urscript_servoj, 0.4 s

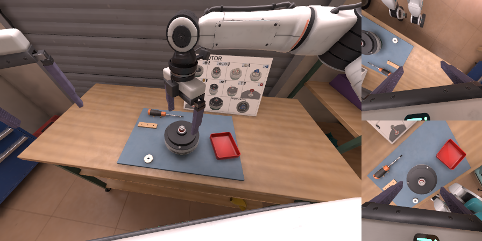R joints 107 22 -97 98 105 -87 135, 435 -57 187, 1 0 -100, -88 -48 -1, 128. L joints 116 58 -90 102 108 -108 -109, 420 300 289, 0 0 -100, -40 92 0, 128. Torso joints 384. Base. Head -8 49. Camera 147 -11 510, 65 -9 -75, -14 -99 0
servoj([1.8641, 0.3922, -1.6893, 1.7031, 1.8347, -1.5259, 2.3645]) # right
rq_move(0) # right
servoj([2.0224, 1.0156, -1.5728, 1.7824, 1.8927, -1.8869, -1.9097]) # left
rq_move(0) # left
set_torso([0.384])
set_base([0.000, 0.000, 0.0000])
set_head([-0.1428, 0.8548])

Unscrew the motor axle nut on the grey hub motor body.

servoj([1.8321, 0.3891, -1.7303, 1.7211, 1.7985, -1.4769, 2.6125]) # right
rq_move(118) # right
set_base([0.000, 0.000, 0.0001])
